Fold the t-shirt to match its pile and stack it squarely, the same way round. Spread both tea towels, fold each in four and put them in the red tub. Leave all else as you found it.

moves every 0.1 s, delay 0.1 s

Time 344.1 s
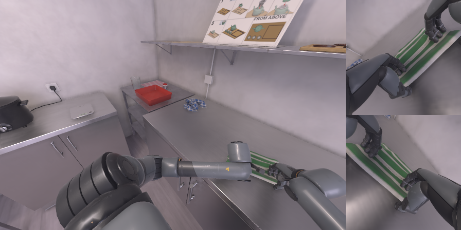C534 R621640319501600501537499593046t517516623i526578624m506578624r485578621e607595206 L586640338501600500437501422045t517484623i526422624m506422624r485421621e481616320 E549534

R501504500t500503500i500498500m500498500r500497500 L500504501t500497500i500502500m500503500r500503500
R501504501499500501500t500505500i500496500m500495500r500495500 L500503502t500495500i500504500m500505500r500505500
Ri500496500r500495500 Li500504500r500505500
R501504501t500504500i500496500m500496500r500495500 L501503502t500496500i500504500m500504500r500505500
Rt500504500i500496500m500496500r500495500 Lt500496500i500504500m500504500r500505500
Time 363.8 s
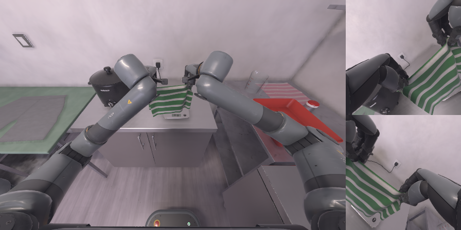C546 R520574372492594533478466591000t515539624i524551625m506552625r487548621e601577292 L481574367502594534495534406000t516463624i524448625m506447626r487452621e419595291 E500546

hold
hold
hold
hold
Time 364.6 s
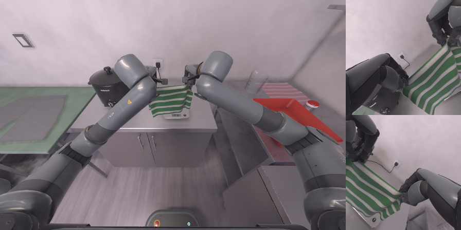C546 R520574372492594533478466591000t515539624i524551625m506552625r487548621e601577292 L481574367502594534495534406000t516463624i524448625m506447626r487452621e419595291 E500546

B529500500
B539500500
B538500500
B529500500
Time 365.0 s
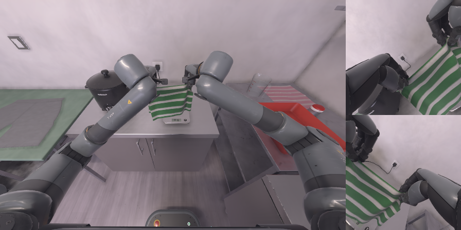C546 R521574372492594533478466591000t515539624i524551625m506552625r487548621e601577290 L481574367502594534495534406000t516463624i524448625m506447626r487452621e419595288 E500546

B513500499
B503500496
B501500489
B504500479
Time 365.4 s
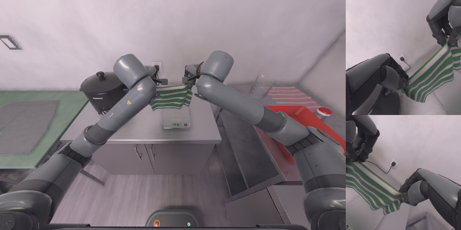C546 R520574370492594533477466591000t515539624i524551625m506553625r487548621e601577290 L481574366502594534495534406000t516463624i524448625m506447626r487452621e419595288 E500546

B507500470
R502506510 L502506510 B510500462
B512500455
R502500499 B514499449
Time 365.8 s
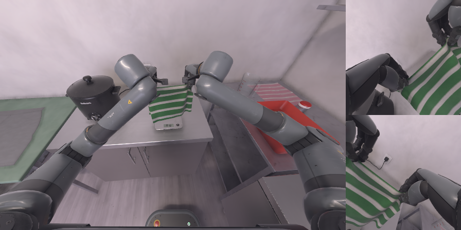C546 R521574372492594533478466591000t515539624i524551625m506552625r487548621e600577292 L481574367502594534495534406000t516463624i524448625m506447626r487452621e418595288 E500546

B515499443
B516499437
L501501501 B517499432
R501501503 B519499427
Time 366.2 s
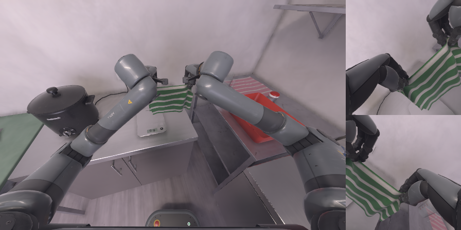C546 R521574372492594533478466591000t515539624i524552625m506552625r487548621e599577295 L481573367502594535495535406000t516463624i524448625m506447626r487452621e418595288 E500546

R502500501 L501500501 B520498424
B520498421
B520498419
B521498419
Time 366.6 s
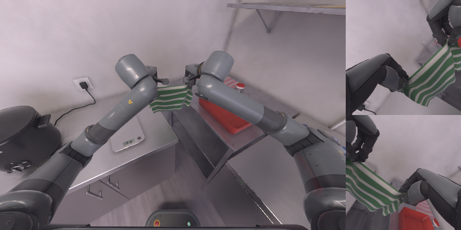C546 R521574372492594533478466591000t515539624i524552625m506553625r487548621e602577292 L482574367502594534495534406000t516463624i524448625m506447626r487452621e420595291 E500546

L500500500 B522498418
B522498418
B520498421
B519498424
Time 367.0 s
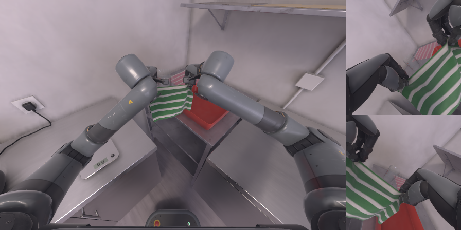C546 R521574372492594533477466591000t515539624i524552625m506553625r487548621e599577293 L482574367502594534495534406000t517463624i524448625m506447626r487452621e418595287 E500546

B519498427
B519498430
B517498435
B515499441
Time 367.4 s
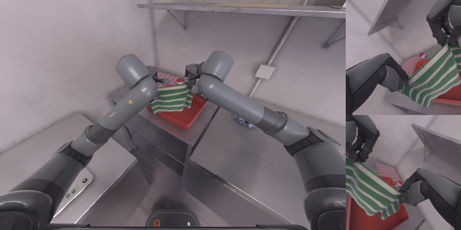C546 R521574372492594533477466591000t515539624i524552625m506553625r487548621e600577294 L482574367502594534495534406000t517463624i524448625m506447626r487452621e418595288 E500546

L499499499 B514499447
R499499498 B513499452
B510499459
R499500500 L499500499 B508499467
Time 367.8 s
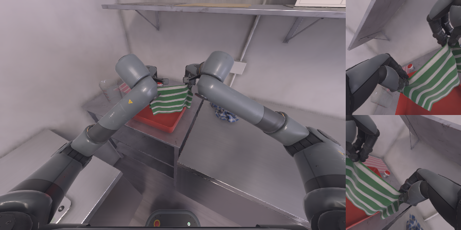C546 R521574372492594533477466591000t515539624i524552625m506553625r487548621e600577293 L482574367502594534495534406000t517463624i524448625m506447626r487452621e418595289 E500546

B507499474
L498499499 B505499482
R498499499 B502499491
L498500499
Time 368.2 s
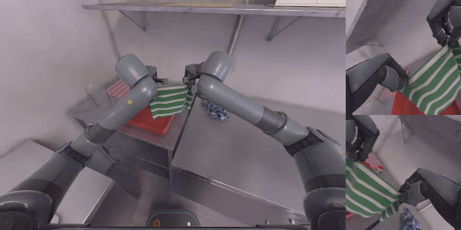C546 R521574372492594533477466591000t515539624i524552625m506553625r487548621e601577292 L481574367502594534495534406000t517463624i524448625m506447626r487452621e419595291 E500546

hold
hold
hold
hold
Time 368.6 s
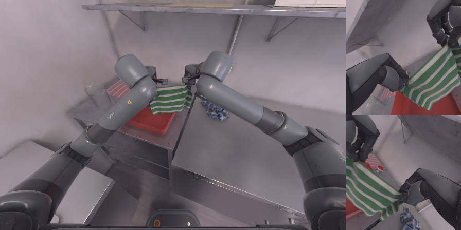C546 R521574372492594533477466591000t515539624i524552625m506553625r487548621e601577293 L481574367502594534495534406000t517463624i524448625m506447626r487452621e419595291 E500546

B500500500
hold
hold
hold
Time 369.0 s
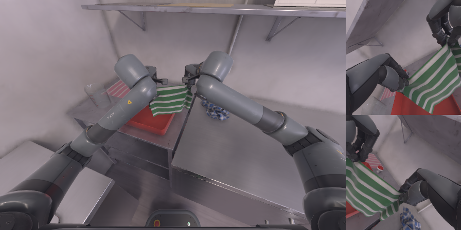C546 R520574372492594533477466591000t515539624i524552625m506553625r487548621e601577292 L481574367502594534495534406000t517463624i524448625m506447626r487452621e419595291 E500546

R499500501 L499500501
R494500504500502500500 L493500507500502500500
R487500507500504500500 L486500514500504500500
R481500511500506500500 L480500520500506500500
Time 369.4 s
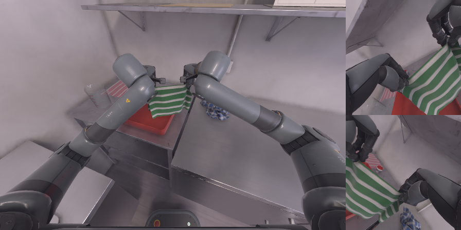C546 R518574373492594533479466592000t515539624i524552625m506553625r487548621e599577294 L479574369502594534493534406000t517463624i524448625m506447626r487452621e418595291 E500546

R479500513501507500500 L477500524500507500500
R478500515501508500500 L475500526500508500500
R477500515500509500500 L475500527501509499500
R477499515501510500500 L475500529501510500500
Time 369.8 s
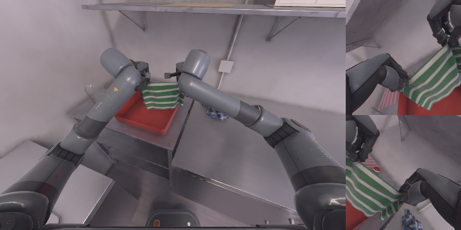C546 R510574379496594534490466593000t515539624i524552625m506553625r487548621e590576300 L470574380506594534482534408000t517463624i524448625m506447626r487452621e414593289 E500546

R477500516501510500500 L476500530501510500500
R478502516500509500500 L477501529501509500500
R480503515500509500500 L479503528500509500500
R482507514501509500500 L482506527500509500500
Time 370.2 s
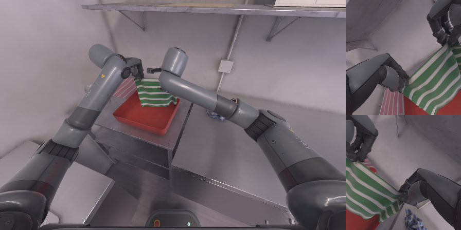C546 R500575386501594534503466594000t515539624i524552625m506553625r487548621e575573307 L461575393512594533469535411000t517463624i524448625m506447626r487452621e411590290 E500546

R484511513500509500500 L484511525500508500500
R486513512500508500500e476494505 L485513523500507500500
R488513511500507500500 L488513520500507500500
R491512509500506500500 L491512517500506501500
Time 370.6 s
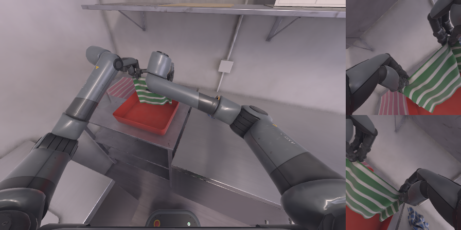C546 R493578391505594534514466593000t515539624i524552625m506553625r487548621e563571309 L455579402515594531460534415000t517463624i524448626m506447626r487452621e412585293 E500546

R494511507500505500500 L493510513500505501500
R498507504 L496506507
R500502501
hold
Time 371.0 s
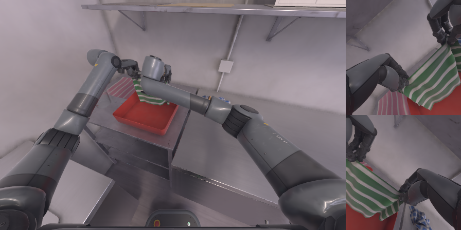C546 R489583394508594533521466592000t515539624i524552625m506553625r487548621e556571310 L452583408517594529453534418000t518463624i524448626m506447626r487452621e413583295 E500546

hold
hold
hold
hold
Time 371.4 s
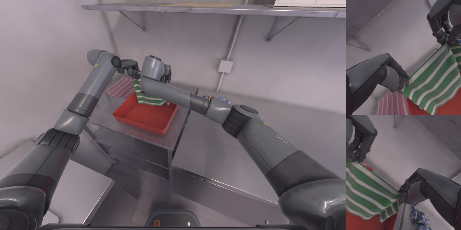C546 R489583394507594534520465592000t515539624i524552625m506553625r487548621e556571310 L452583408517594529454534418000t518463624i524448626m506447626r487452621e413583295 E500546

hold
hold
hold
hold
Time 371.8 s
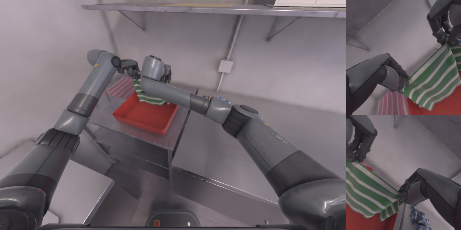C546 R489583394507594534520465592000t515539624i524552625m506553625r487548621e556571310 L452583408517594529454534418000t518463624i524448626m506447626r487452621e413583295 E500546

hold
hold
hold
hold
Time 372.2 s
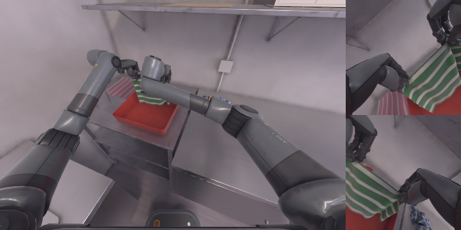C546 R489583394507594534520465592000t515539624i524552625m506553625r487548621e556571310 L452583408517594529454534418000t518463624i524448626m506447626r487452621e413583295 E500546

hold
hold
hold
hold
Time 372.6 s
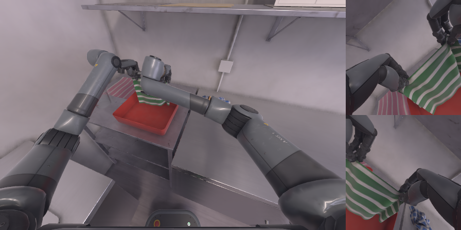C546 R489583394507594534520465592000t515539624i524552625m506553625r487548621e556571310 L452583408517594529454534418000t518463624i524448626m506447626r487452621e413583295 E500546

hold
hold
hold
hold
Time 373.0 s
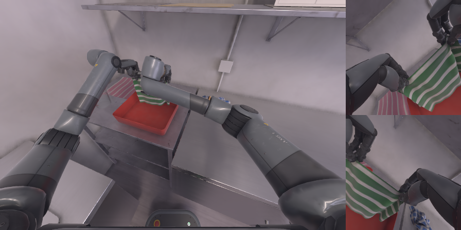C546 R489583394507594534520465592000t515539624i524552625m506553625r487548621e556571310 L452583408517594529454534418000t518463624i524448626m506447626r487452621e413583295 E500546

hold
hold
hold
hold
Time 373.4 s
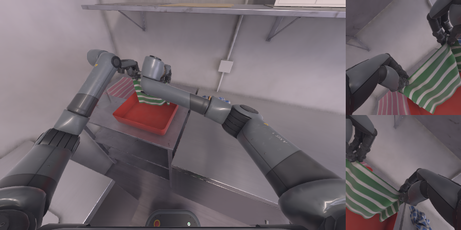C546 R489583394507594534520465592000t515539624i524552625m506553625r487548621e556571310 L452583408517594529454534418000t518463624i524448626m506447626r487452621e413583295 E500546

hold
hold
hold
hold
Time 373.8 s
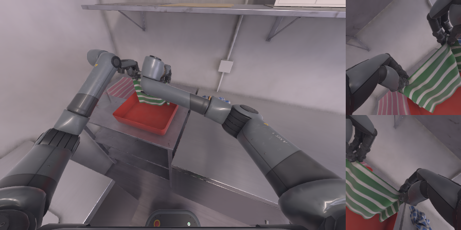C546 R489583394507594534520465592000t515539624i524552625m506553625r487548621e556571310 L452583408517594529454534418000t518463624i524448626m506447626r487452621e413583295 E500546

hold
R504502506501500500500 L501501506501500500500
R506503512 L502503512502500500500
R507505515501500499500 L503505516502500499500
